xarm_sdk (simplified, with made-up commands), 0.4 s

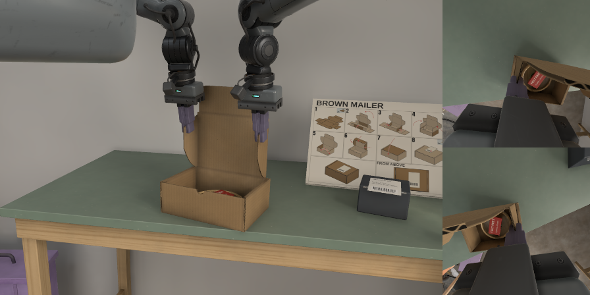R 562 -8 206, 20 4 -98, 19 -98 0, 2. L 525 198 207, 20 4 -98, 18 -98 0, 2. Base. Camera -185 -451 376, 78 59 -23, 61 -79 2
right.set_servo_cartesian([562.4, -8.2, 206.1, 180.0, -11.9, 11.1])
right.set_gripper_position(16)
left.set_servo_cartesian([524.7, 198.3, 206.6, -179.9, -12.0, 10.5])
left.set_gripper_position(16)
base.move(0.0, 0.0, 0.0)

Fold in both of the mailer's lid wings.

right.set_servo_cartesian([562.3, -8.2, 205.8, 179.9, -12.0, 10.8])
right.set_gripper_position(0)
left.set_servo_cartesian([524.5, 199.2, 206.4, -180.0, -12.0, 10.9])
left.set_gripper_position(377)
base.move(0.0, -0.1, 0.0)
